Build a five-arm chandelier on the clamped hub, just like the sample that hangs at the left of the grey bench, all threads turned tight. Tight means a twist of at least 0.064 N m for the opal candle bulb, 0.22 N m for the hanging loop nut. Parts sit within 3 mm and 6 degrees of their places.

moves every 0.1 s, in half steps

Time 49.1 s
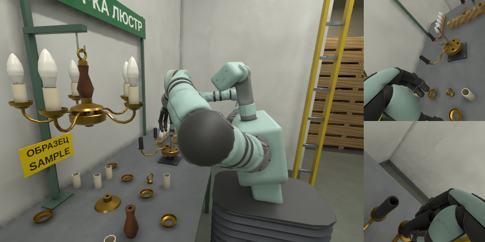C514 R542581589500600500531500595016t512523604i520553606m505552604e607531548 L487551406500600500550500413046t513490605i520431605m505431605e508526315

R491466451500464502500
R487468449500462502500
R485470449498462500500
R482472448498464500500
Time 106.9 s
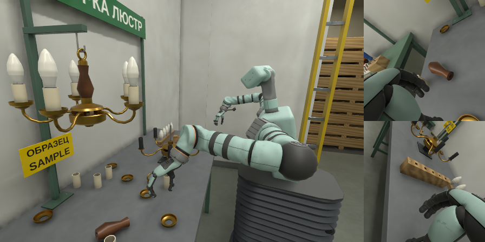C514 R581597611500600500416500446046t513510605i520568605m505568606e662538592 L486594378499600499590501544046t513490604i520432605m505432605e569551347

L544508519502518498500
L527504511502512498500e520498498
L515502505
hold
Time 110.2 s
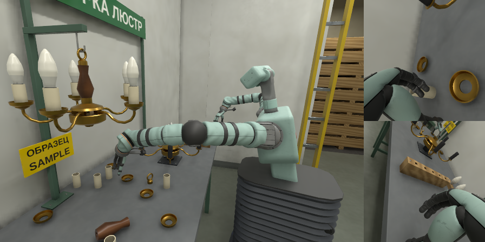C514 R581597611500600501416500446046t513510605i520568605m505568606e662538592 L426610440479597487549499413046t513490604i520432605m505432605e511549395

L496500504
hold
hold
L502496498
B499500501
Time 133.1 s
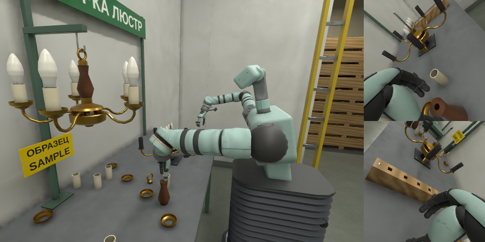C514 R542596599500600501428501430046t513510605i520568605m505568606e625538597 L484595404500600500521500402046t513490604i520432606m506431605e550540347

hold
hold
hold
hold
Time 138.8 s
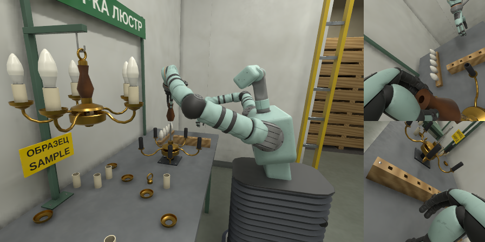C514 R542597600500600500428500430046t513510605i520568605m505568606e626538597 L485544499503600503521502402018t513477604i520446605m505447605e511529410

L502506522
L503502508502500500500
L502500500502500500500
hold
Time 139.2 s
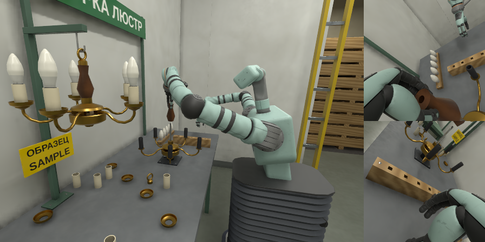C514 R542597599500600500428500430046t513510605i520568605m505568606e626538597 L485545501503600504522503402018t513477604i520446605m505447605e511529413

hold
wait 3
L501496494
hold
hold
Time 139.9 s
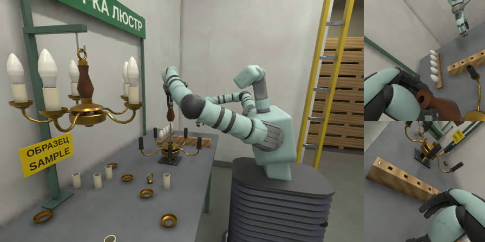C514 R542597600500600500428500430046t513510605i520568605m505568606e626538597 L485544501503600504522503402018t513477604i520446605m505447605e511529413

hold
L502502498
L502506498
L502510496
L502514496
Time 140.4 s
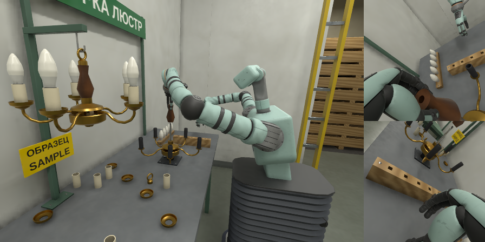C514 R542597600500600500428500430046t513510605i520568605m505568606e626538597 L485546501503600504522503402018t513477604i520446605m505447605e510530412

L502516496
L502512496
L502506498
Lm501504499
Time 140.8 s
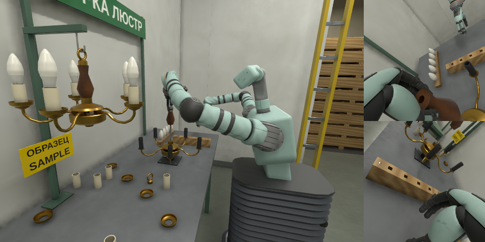C514 R542597600500600500428500430046t513510605i520568605m505568606e626538597 L485550501503600504522503402018t513477604i520446605m505447605e510532411

hold
hold
L502510496
L502526496
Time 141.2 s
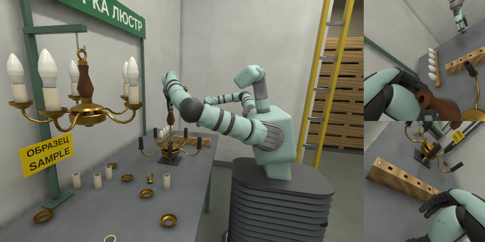C514 R542597600500600500428500430046t513510605i520568605m505568606e626538597 L485551501503600504522503402018t513477604i520446605m506447605e510533411

L502544498
L502558498
L502566496
L502566496
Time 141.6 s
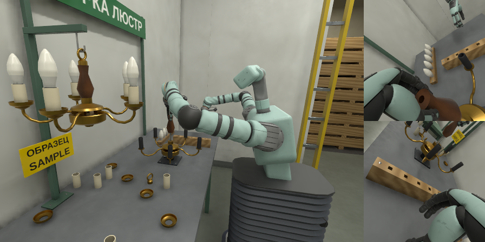C514 R542597600500600500428500430046t513510605i520568605m505568606e626538597 L485564501503600504522503402018t513477604i520446605m506447605e508540408

L502558498
L502548498
L502530498
L502512498
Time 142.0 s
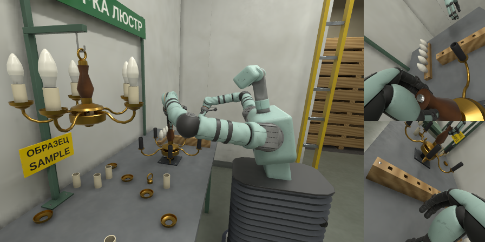C514 R542597600500600500428500430046t513510605i520568605m505568606e626538597 L485575501503600504522503402018t513477604i520446605m506447605e507546407

L502502498
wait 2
Lt502491498i499507498m500503499
Lt501497500i500502500m500501500
Lt500501500i500499500m500499500
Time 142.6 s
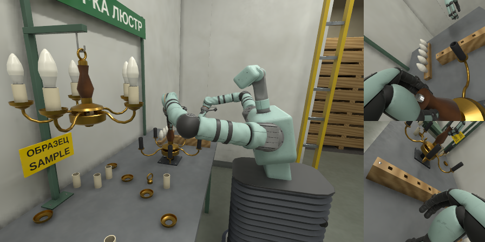C514 R542597600500600500428500430046t513510605i520568605m505568606e626538597 L485575501503600504522503402018t513477604i520446605m506447605e507546407

Lt500501500i500499500m500498500
Lt500502500i500498500m500498500
Lt500502500i500497500m500497500
Lt500506500i500494500m500493500
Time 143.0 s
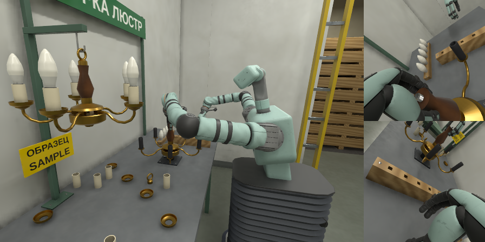C514 R542597600500600500428500430046t513510605i520568605m505568606e626538597 L485575501503600504522503402024t512479604i520443605m506444605e507546407

Lt500510500i500489500m500488500
hold
hold
hold
hold
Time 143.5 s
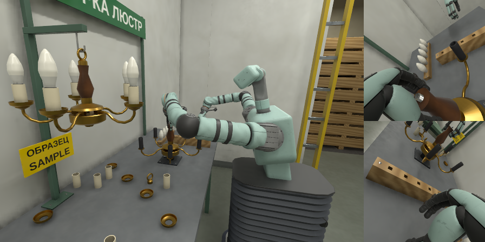C514 R542597600500600500428500430046t513510605i520568605m505568606e626538597 L485575501503600504522503402044t512489604i520433605m506432605e507546407

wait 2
L502494496
L502486496
L502472498t500501500i500499500m499499500
L502454496500496502500e505468508
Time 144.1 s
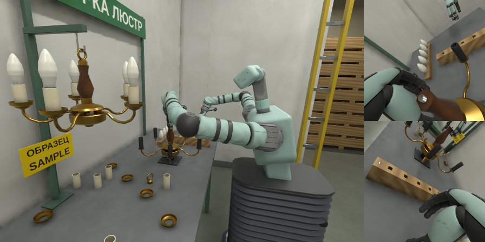C514 R542597600500600500428500430046t513510605i520568605m505568606e626538597 L485573501503600504522503402044t512489604i520432605m506432605e507545407

L497442490498492502500
L485452475498488500500
L472474459500482500500
L458502440500476500500
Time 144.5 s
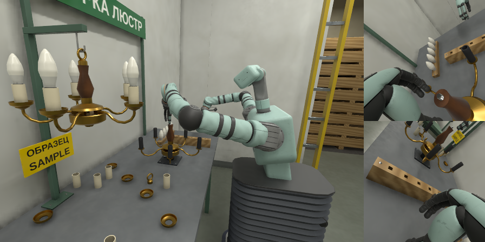C514 R542597600500600500428500430046t513510605i520568605m505568606e626538597 L481564496502600503531502405045t512490604i520432605m505431605e509538405

L450524427500474500500
L453536420498472502500
L460544422498470502500
L468550421498470500500
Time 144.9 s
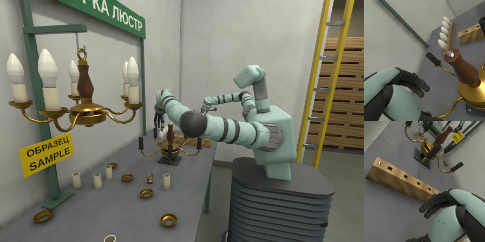C514 R542597599500600500428500430046t513510605i520568605m505568606e626538597 L471572480501600503550502414045t512490604i520432605m505431605e510541392

L471552419498470500500
L478554420498470500500
L483558419498472500500
L492560420498472500500
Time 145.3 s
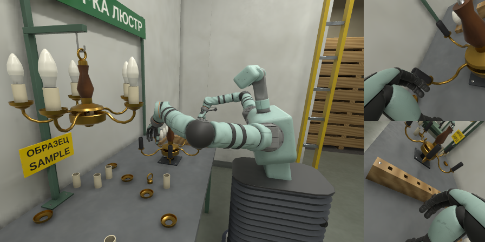C514 R542597600500600500428500430046t513510605i520568605m505568606e626538597 L465584463500600502568501427045t512490604i520432605m505431605e515545379

L496562422498470500500
L496564426498470500500
L499564434498472500500
L500558444498476498500
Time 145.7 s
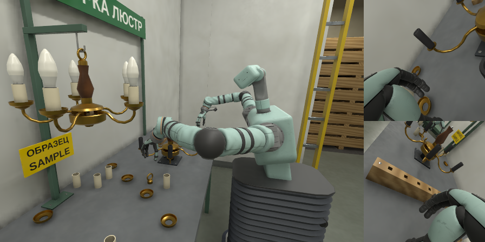C514 R542597599500600500428500430046t513510605i520568605m505568606e626538597 L464599447500600501583501444045t512490604i520432605m505431605e521549369

L499548456498482498500
L499532472498488500500
L500518482500492500500e502500498
L503506492500496500500
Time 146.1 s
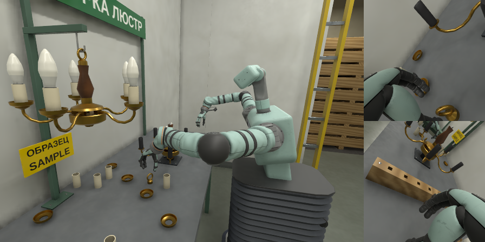C514 R542597599500600500428500430046t513510605i520568605m505568606e625538597 L464607440500600500588500453045t512490604i520432605m505431605e523551366

hold
hold
hold
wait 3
L500498500
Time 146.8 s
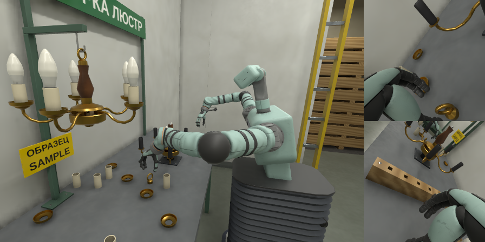C514 R542597599500600500428500430046t513510605i520568605m505568606e625538597 L464607440500600500589500454045t512490604i520432605m505431605e523550366

hold
hold
hold
L504510500
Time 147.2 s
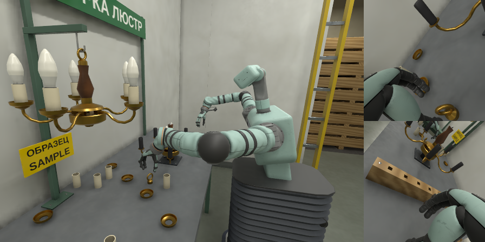C514 R542597599500600500428500430046t513510605i520568605m505568606e625538597 L464608440500600500589500454045t512490604i520432605m505431605e523550366

L504526500
L504544500
L502556498
L502556498
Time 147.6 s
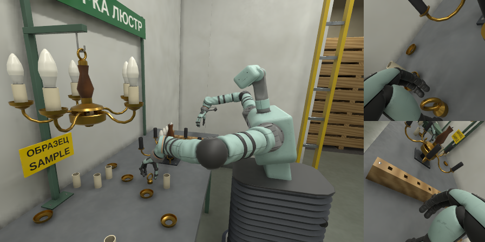C514 R542597599500600500428500430046t513510605i520568605m505568606e625538597 L464619440501600500589500454045t512490604i520432605m505431605e522555367

L502546498
L502524500
L502506500
hold
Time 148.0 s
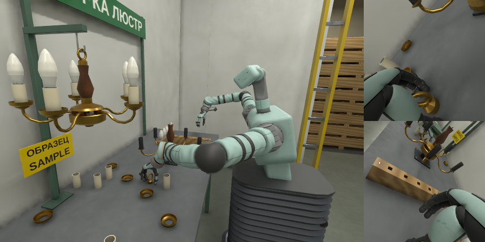C514 R542597599500600500428500430046t513510605i520568605m505568606e625538597 L464624440500600500589500454045t512490604i520432605m505431605e521558367

Lt500497500i500503500m500503500
L502496498t500491500i500508500m500508500
Lt500488500i500512500m500512500
Lt500489500i500512500m500512500
Lt501499500i500501500m500501500
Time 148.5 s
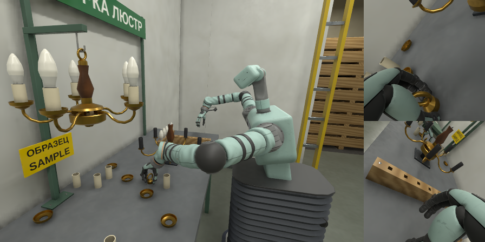C514 R542597599500600500428500430046t513510605i520568605m505568606e625538597 L464624440500600500589500454024t512479604i520443606m505442605e521558367

Lt501495499i499503499m500502499
Lt501492498i499504498m500503498
Lt501490498i499506499m500506499
hold
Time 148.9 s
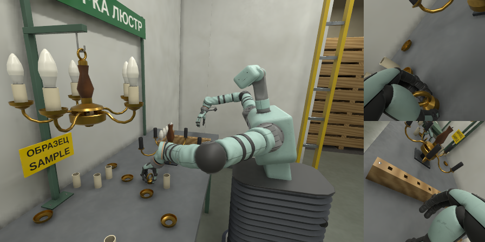C514 R542597599500600500428500430046t513510605i520568605m505568606e625538597 L464624440500600500589500454020t513476604i520444605m505444605e521558367

L502492500m500504499
L502486498t500492498i500505499m500504498
L502478498i500506499m500505498
L502474500t500491498
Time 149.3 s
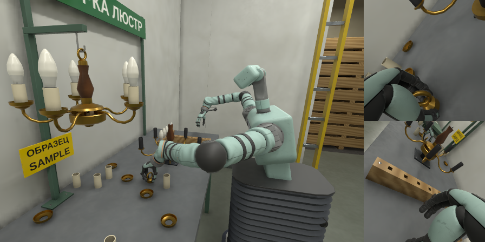C514 R542597599500600500428500430046t513510605i520568605m505568606e625538597 L464622440500600500589500454019t513476604i520445605m505445605e521557367

L502474500t500494499i499504499m500503499
L502478498t500493498m500504499
Lt501491498
Lt501490498i499505499m500505499
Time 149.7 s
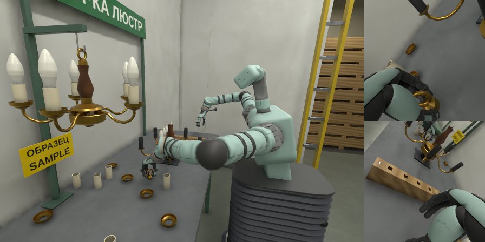C514 R542597599500600500428500430046t513510605i520568605m505568606e625538597 L464618440500600500589500454019t513477604i520445605m505445605e522556366

hold
L502496500m500505498
L502494500
L506486497500498500500
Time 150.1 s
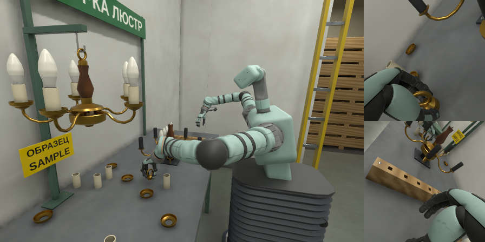C514 R542597599500600500428500430046t513510605i520568605m505568606e625538597 L464618440500600500589500454019t513477604i520445606m505445605e522555366

L512472495500494502500
L521450494500486502500
L532432495500482500500
L540418500500478500500
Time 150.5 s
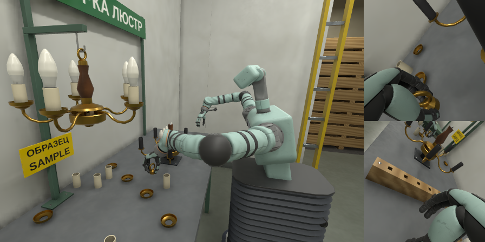C514 R542597599500600500428500430046t513510605i520568605m505568606e626538597 L468608439499600500592501462019t513477604i520446606m505445605e524551364

L543408508500474500500
L542406522500474498500
Re494504503 L538410536500474498500e483454534
L530414551500474500500
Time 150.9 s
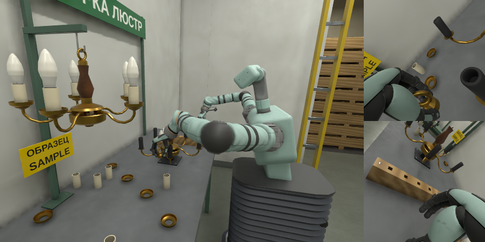C514 R542597599500600500428500430046t513510605i520568605m505568606e625538597 L477589444499600501598501481019t513477604i520446606m505445605e524541367

L521420562500474500500
L514426573500474500500
L508434580500474500500
L505442584500476500500
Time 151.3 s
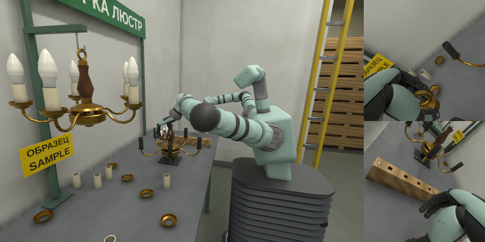C514 R542597599500600500428500430046t513510605i520568605m505568606e625538597 L479573459499600501600501501019t513477604i520446606m505445605e516531385

L505448588500476502500
L508458592500474502500
L510466593502474502500
L514474595502476502500
